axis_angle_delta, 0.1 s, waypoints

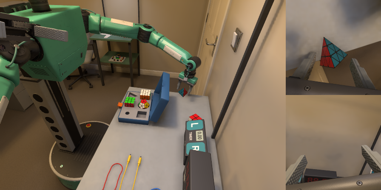R 440 -440 582, 100 -6 -7, -3 -93 36, 110. L 737 238 26, -13 5 -99, -89 43 14, 68. Base. Camera 680 -664 660, -19 77 -61, 97 23 -1

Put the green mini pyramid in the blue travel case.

right position: -0.1 0.0 0.0; rotation: -0.40 -0.92 -0.06 0.1
left position: -0.1 -0.5 0.9; rotation: -0.41 -0.35 -0.85 5.5; gripper: 7.4
base: 0.0 0.0 0.0
